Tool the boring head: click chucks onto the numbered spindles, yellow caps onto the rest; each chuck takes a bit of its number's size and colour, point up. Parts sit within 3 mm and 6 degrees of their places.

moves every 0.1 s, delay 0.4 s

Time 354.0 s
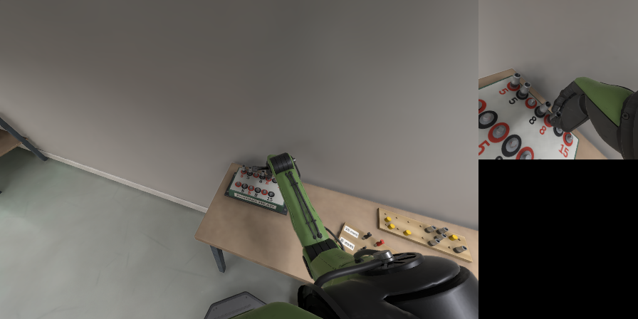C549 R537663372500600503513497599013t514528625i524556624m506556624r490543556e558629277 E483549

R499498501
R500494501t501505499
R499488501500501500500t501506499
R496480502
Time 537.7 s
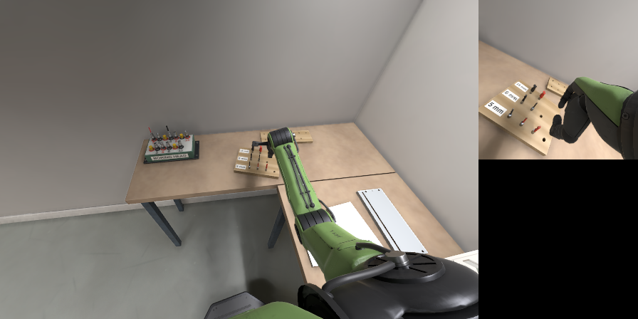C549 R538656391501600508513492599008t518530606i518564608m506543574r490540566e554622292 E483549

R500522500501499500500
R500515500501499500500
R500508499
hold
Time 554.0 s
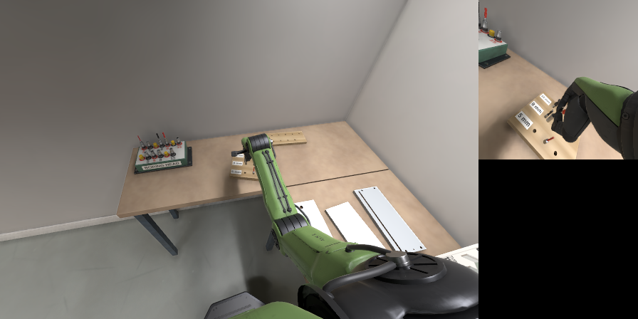C549 R511648388499600508486491599000t518537606i519552608m507544567r490542560e537621294 E483549

R490498506500498500500
hold
hold
R500501500
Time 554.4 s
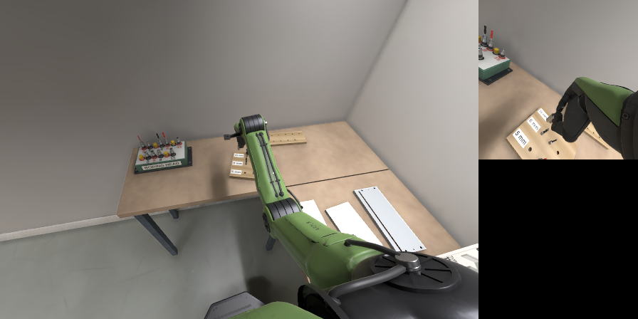C549 R502638395498600508479492597000t518537606i519552608m507544568r490542560e531614301 E483549

hold
B501500501
B506500508
B517500521
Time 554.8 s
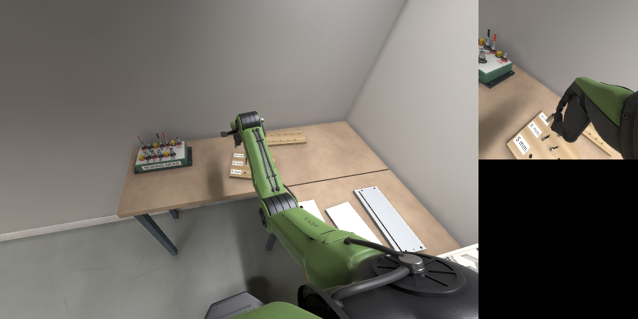C549 R501638395498600508478492597000t518537606i519552608m507543568r490542560e530614302 E483549

R498501501 B529501536
R496503504 B540502550
B548503560
R498501502 B554503566
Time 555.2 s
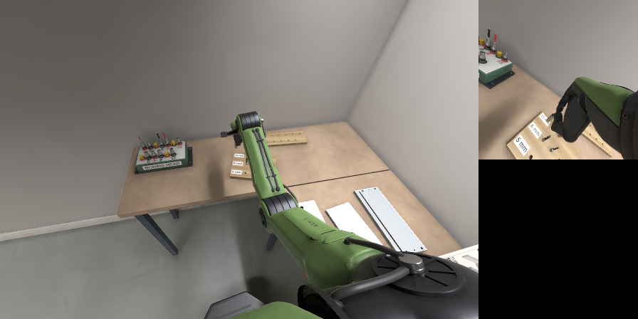C549 R501637396498600508478491597000t518537606i519552608m507543568r490542560e529614304 E483549

B557503569
R499499499 B557504571
B554503569
B549503561
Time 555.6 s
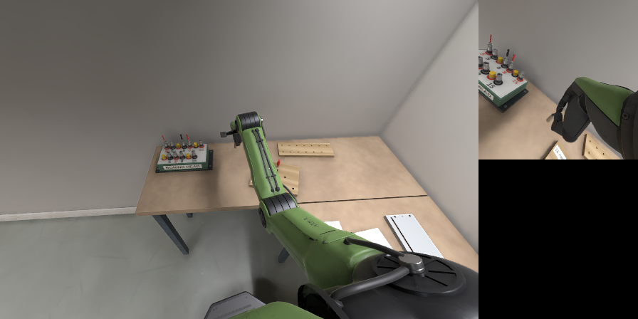C549 R500638395498600508478492597000t518537606i519552608m507543568r490542560e527614305 E483549

B541502551
Rt499502500r500500501 B532502540
R502498497501500500500 B520501525
B508501510
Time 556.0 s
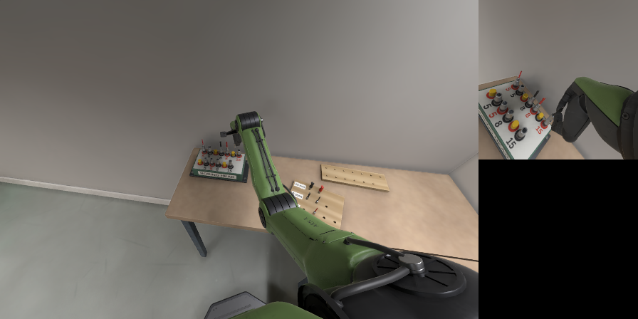C549 R501638395498600508478492597000t518537606i519552608m507543568r490542560e527614304 E483549

R503498497
hold
hold
hold
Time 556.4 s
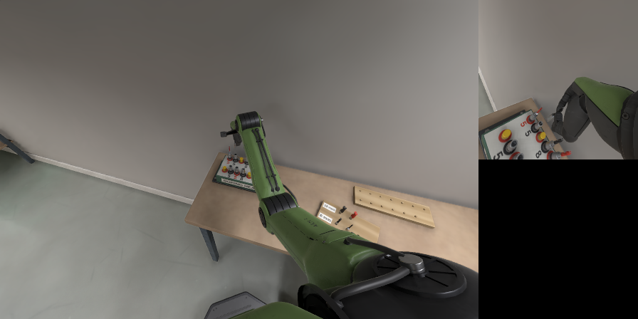C549 R501638395498600508478492597000t517537606i519552608m507543568r490542561e531614301 E483549

hold
hold
hold
R501504504500500499500 B500500500
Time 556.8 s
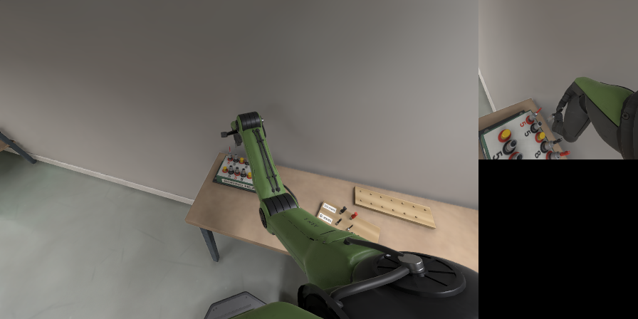C549 R501638395498600508478491597000t517537606i519552608m507543568r490542561e530614302 E483549

R502511509500499498500
R501522509500498498500
R500530505500498498500
R500527502500498498500
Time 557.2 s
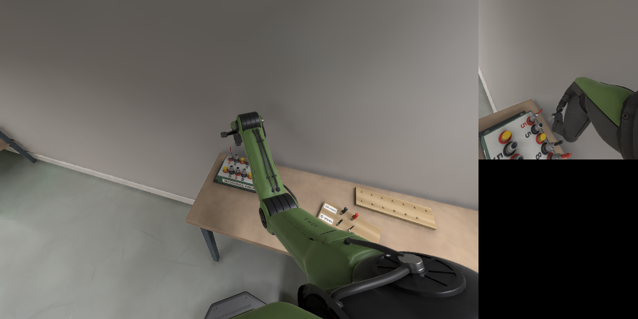C549 R501638396498600508478491597000t517537606i519552608m507543568r490542561e530614302 E483549

R500519500500499499500
R499510500
hold
R500500500
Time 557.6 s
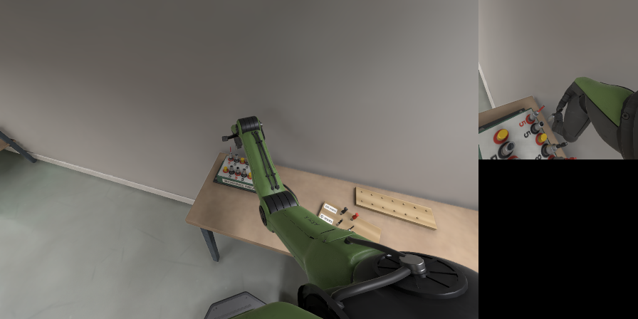C549 R502648398501600508475493597000t517537606i519552608m507543568r490542561e530613302 E483549

hold
hold
hold
R500503500500501501500t501502498i500498499
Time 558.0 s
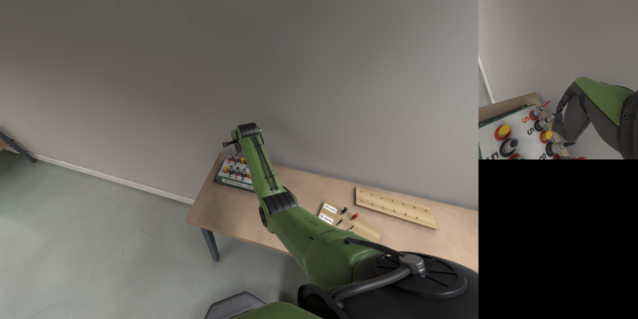C549 R502652399501600508474493596000t517537606i519552608m507543568r490542561e530614302 E483549

R500506501500503502500
R500507500
R500506500
R500505500
